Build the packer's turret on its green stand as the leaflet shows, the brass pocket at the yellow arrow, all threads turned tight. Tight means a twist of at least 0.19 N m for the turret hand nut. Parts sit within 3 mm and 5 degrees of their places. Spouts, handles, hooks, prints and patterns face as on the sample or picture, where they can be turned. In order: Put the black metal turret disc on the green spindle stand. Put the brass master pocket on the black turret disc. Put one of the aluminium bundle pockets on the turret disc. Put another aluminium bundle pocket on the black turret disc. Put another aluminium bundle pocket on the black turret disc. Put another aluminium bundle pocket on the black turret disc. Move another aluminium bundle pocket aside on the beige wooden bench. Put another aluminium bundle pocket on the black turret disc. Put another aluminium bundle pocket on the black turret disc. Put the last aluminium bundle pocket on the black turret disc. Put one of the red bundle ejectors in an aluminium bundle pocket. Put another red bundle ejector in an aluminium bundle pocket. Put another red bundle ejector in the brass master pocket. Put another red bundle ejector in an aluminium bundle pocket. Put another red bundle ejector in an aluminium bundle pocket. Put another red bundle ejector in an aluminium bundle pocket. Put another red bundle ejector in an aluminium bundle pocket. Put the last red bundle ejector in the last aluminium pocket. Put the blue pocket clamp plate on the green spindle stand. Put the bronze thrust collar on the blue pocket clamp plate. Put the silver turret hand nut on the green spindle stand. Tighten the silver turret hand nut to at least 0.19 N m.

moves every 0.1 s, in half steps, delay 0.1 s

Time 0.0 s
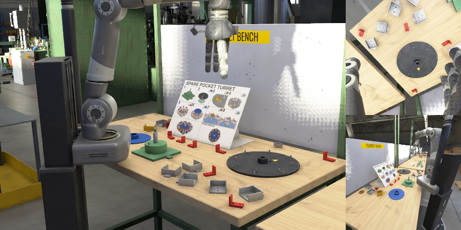C513 R537540615500600500497500600152t500408676i530590678m500590678r470590678e441483635

hold
Ri500503499r500503499
Ri500513494r500513494
Ri500520490r500520490
Ri500527483r500527483
Ri500521485r500521485
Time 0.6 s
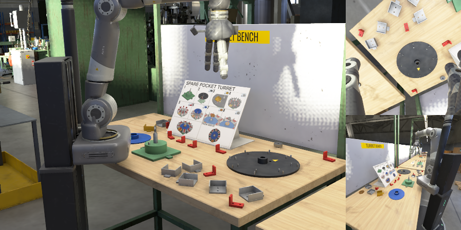C513 R537540615500600500497500600152t500408676i530606671m500590678r470606671e441483635

Ri500513489r500513489
Ri500507494r500507494
hold
Rt500501500m500499500
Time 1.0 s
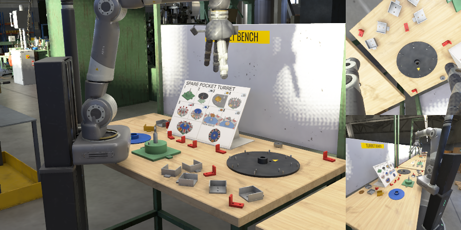C513 R537540615500600500497500600152t500407676i530625657m500590678r470625657e441483635

R503494495t500509500m500491500
R504484487t500512500m500488500
R512496466t500511499m500489499
R521524443t500509499m500490499
R526550428t500507500m500489500
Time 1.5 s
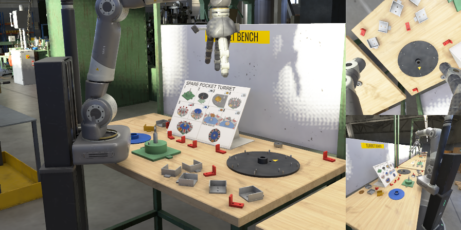C513 R538539612500600500497500600136t500419676i530625657m500578678r470625657e443484635

R528564424t500507500m500488500
R525570425t500507500m500488500
R525572425498498499500t500507500m500488500
R528572424t500508500m500488500
